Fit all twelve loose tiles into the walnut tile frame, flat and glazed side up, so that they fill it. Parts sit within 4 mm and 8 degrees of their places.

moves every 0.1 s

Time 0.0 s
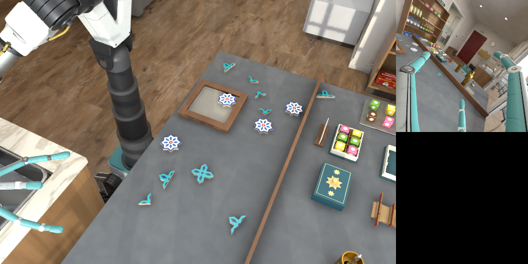C551 R423657342600507502503491400175t500404700i583548700m417548700e333670430

R501499501
hold
R502501499500501500500
R503504497501502501500
R505508494502504502500
R507511490504506502500
R508515487504507503500e504505499
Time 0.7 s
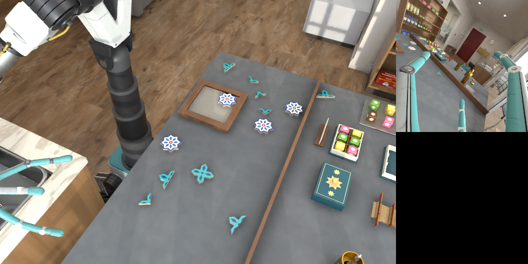C551 R424660340600508499499493400175t500404700i583548700m417548700e333670430

R509519483505509503500e506507499
R511523480506511504500e506508500
R512527477506513504500e506508501
R512529475506515504500e506508502
R512531474506517504500e507509503
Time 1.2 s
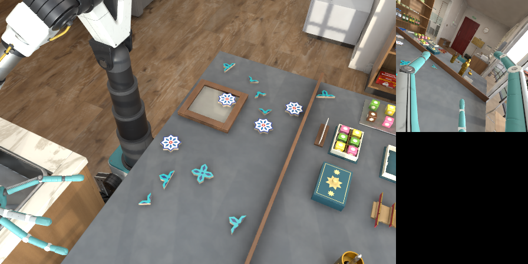C551 R427670330598513485485501401175t500404700i583548700m417548700e335673431

R513532473506518503500e508510504
R513532472505519503500e509512504
R513531471504520502500e509513504
R514527472502520501500e510513504
R514523474501521499500e511514505
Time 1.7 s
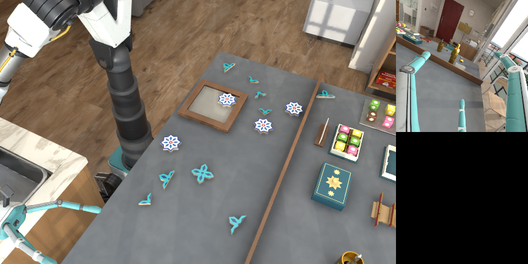C551 R431683317591518462460507409175t500404700i583548700m417548700e338677433

R516517476499521497500e512515507
R518510480496520495500e513516507
R520501485493519492500e514516508
R523491491491518490500e515516509
R526480498488516487500e517517509
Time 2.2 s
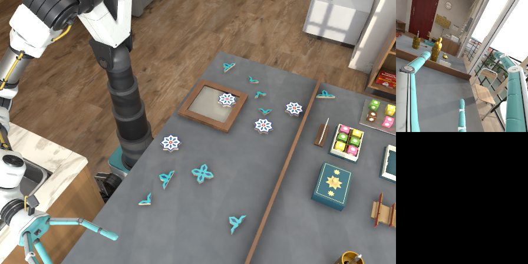C551 R437687307578509438438506422175t500404700i583548700m417548700e343683437

R527467504484514485500e518518508
R525457508478512485500e519518506
R518448507470512489500e519515500
R509443503462514496500e518512494
R501441500455516505500e518509487
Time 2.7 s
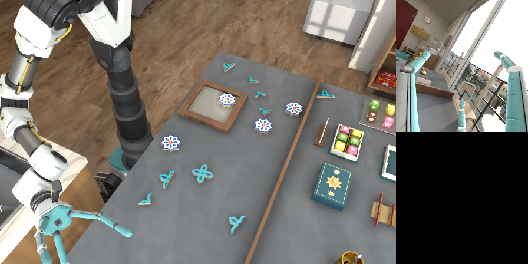C551 R444669307565476428425494435175t500404700i583548700m417548700e352691440

R498442500450519512500e520510483
R500445505447520517500e523510480
R507448513445520519500e526510479
R516454523444519521500e528510479
R527461533443518522500e529509478
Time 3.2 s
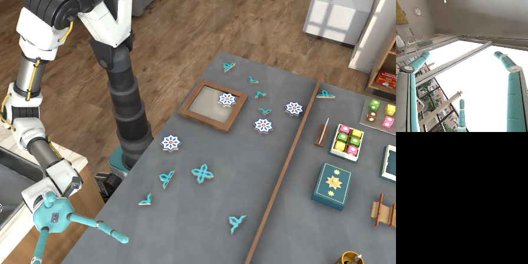C551 R444645310557442442421443479175t500404700i583548700m417548700e361696433

R536472542442517523500e530509478
R545484549442514523500e530507477
R553497554442511523500e531506477
R559512557442508524500e531504476
R563527559443504524500e531503475
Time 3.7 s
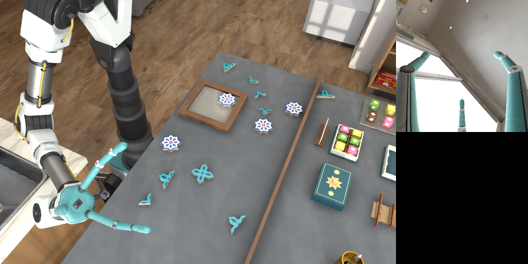C551 R462638330571432481445431547175t500404700i583548700m417548700e373699426

R564541559444500524500e531501475
R562555558446496524500e531500475
R558565557449492523500e531498475
R555571557451486523500e531496473
R557567564454479523500e533492467
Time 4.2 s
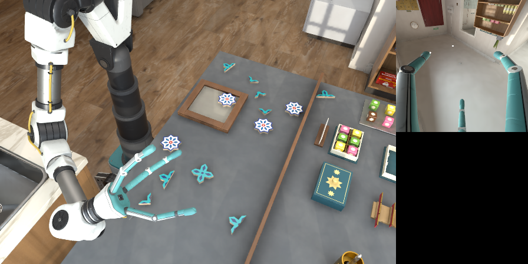C551 R489661355588461526460465585175t500404700i583548700m417548700e385700418

R564549576455470524500e537484456
R567523587459465525500e538476447
R560503590463465525500e536469443
R547496587465469525500
R532498579466474524500
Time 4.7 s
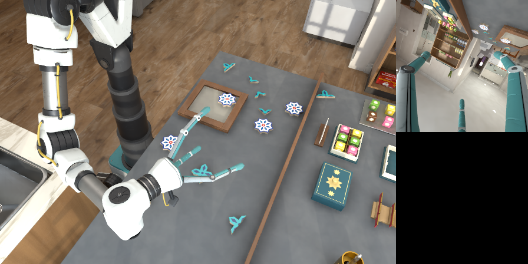C551 R513676390571515569431492572175t500404700i583548700m417548700e400692399

R519504568466479523500
R508510556467483522500e519458455
R500515544467486521500e515457459
R492519532468489519500e512457463
R487522521469492517500e509459467
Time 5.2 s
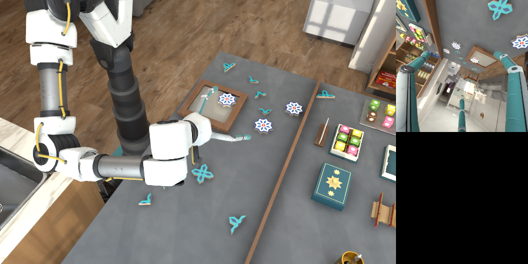C551 R515684411541564565417497555175t500404700i583548700m417548700e408676382

R483523512470495516500e505461471
R481522504471497514500e503463474
R479520497473498512500e500464478
R478519492474499510500e498466480
R478517488476500509500e496468483
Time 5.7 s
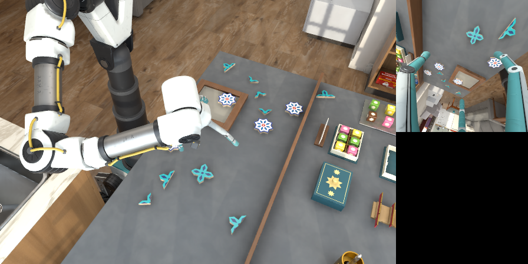C551 R507695411523591536414501552175t500404700i583548700m417548700e409662372

R478515487478501508500e495471485
R479512485480501507500e494473487
R480510485482501506500e493475488
R481507485484501505500e493478490
R483506486486502504500e492481492
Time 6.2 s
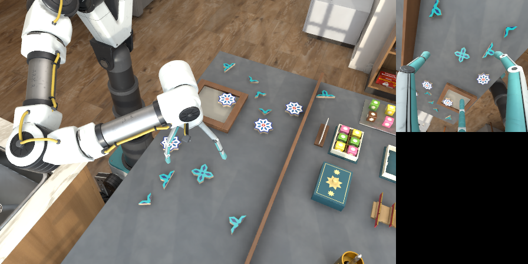C551 R498701403513599510415506552175t500404700i583548700m417548700e408651367

R484504487488502503500e492484494
R487503489490502503500e492486494
R489502492492501502500e492488495
R492501494494501501500e494490497
R494501497496500501500
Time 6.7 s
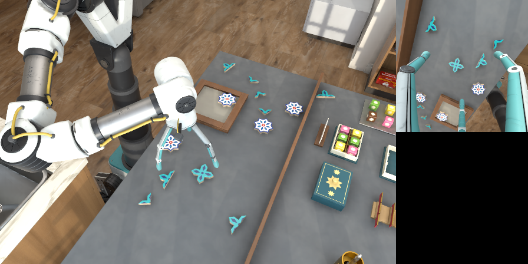C551 R493703397510599496416511553175t500404700i583548700m417548700e406646365

hold
R498499500
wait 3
R500499501
hold
R500498502
hold
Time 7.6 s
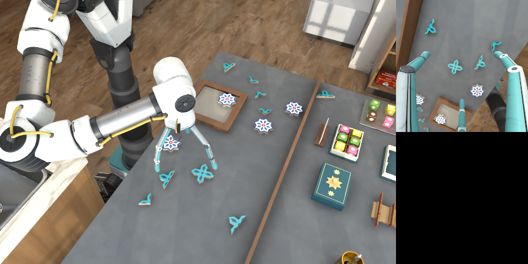C551 R492703396509599494415511552175t500404700i583548700m417548700e406645364

hold
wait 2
R500500502t500505500i495497500m505497500
R501501503t500511500i490495500m510495500
R503504504500500501500t500512500i490494500m510494500
R505508505500501502500t500511500i491494500m509494500
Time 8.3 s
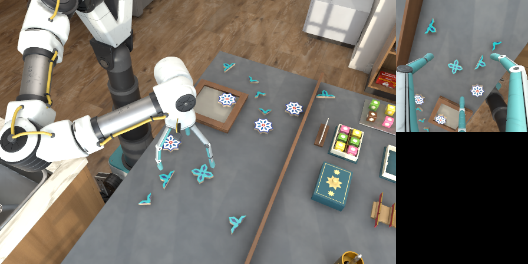C551 R492704397509599494415511552157t500415700i573543700m427543700e407646365

R508512506501501503500t500511500i490494500m509494500
R510515507502500503500t500511500i490495500m510495500
R512518508502500503500t500511500i490495500m510495500
R513521509502500503500t500511500i490494500m510495500
R513524509502500503500t500511500i490494500m510494500
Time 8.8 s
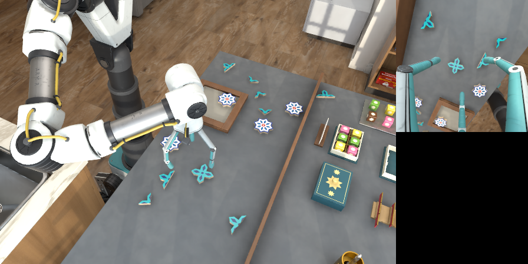C551 R496710399505600497415506553121t500433700i558533700m442534700e413650366

R512525509502500503500t500511500i491494500m510494500
R511526508502500503500t500508500i490494500m510494500
R509525507501500503500t500501500i499500500m500499500
R507523505501500502500t500505500i495497500m505497500
R505520504t500500499i501501500m499501500
